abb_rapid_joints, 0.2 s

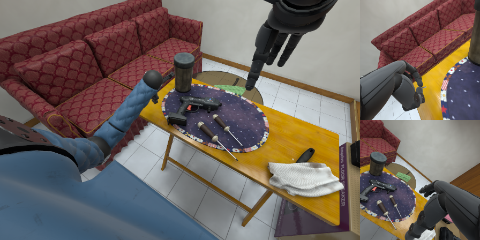R joints 122 6 -86 98 -101 94 -88, 466 63 1154, 0 0 -100, 100 0 0, 96, tips 17 -13 122, 29 106 124, 6 107 125, -18 107 121. L joints 21 26 -1 102 -7 -103 80, 509 460 822, 16 -6 -99, -15 -99 4, 0, tips 17 -37 108, 24 -52 109, 6 -44 69, -13 -41 62. Torso joints 338. Camera 129 44 1336, 53 35 -77, 55 -83 0
T_ROB_R: MoveAbsJ [122.0,5.6,-86.4,97.8,-100.6,94.0,-88.5], vmax, fine, tool0;
T_ROB_R: g_MoveTo 96.0;
T_ROB_R: Set_thumb [16.8,-12.7,121.9];
T_ROB_R: Set_index [29.1,105.9,123.5];
T_ROB_R: Set_middle [5.6,107.0,124.6];
T_ROB_R: Set_ring [-18.0,106.8,121.1];
T_ROB_L: MoveAbsJ [21.5,25.9,-1.3,102.4,-7.5,-102.8,79.9], vmax, fine, tool0;
T_ROB_L: g_MoveTo 0.0;
T_ROB_L: Set_thumb [16.8,-36.8,108.0];
T_ROB_L: Set_index [24.4,-52.0,109.4];
T_ROB_L: Set_middle [5.6,-43.9,68.8];
T_ROB_L: Set_ring [-13.3,-41.1,61.6];
Set_torso [338.2];

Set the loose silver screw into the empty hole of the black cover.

T_ROB_L: MoveAbsJ [21.7,28.2,-2.5,103.7,-3.9,-102.1,73.2], vmax, fine, tool0;
T_ROB_L: Set_thumb [17.5,-39.2,106.5];
T_ROB_L: Set_index [24.4,-49.3,108.1];
T_ROB_L: Set_middle [5.6,-43.9,69.5];
T_ROB_L: Set_ring [-13.2,-40.6,61.9];
